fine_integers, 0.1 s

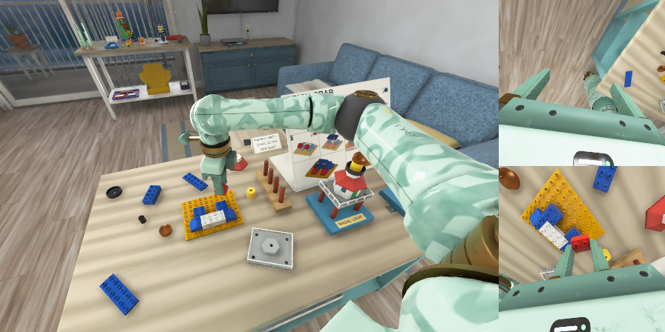R 535 -192 871, 0 0 -100, 74 -67 0, 30. L 534 382 1063, 0 0 -100, 0 -100 0, 110. Base. Camera 179 -47 1280, 62 -41 -67, -56 -83 0
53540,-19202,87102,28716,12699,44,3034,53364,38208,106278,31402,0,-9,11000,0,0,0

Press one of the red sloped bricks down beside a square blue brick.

54053,-18164,86958,25866,17705,138,0,53349,38220,106275,31397,-7,3,11000,-3,-4,1
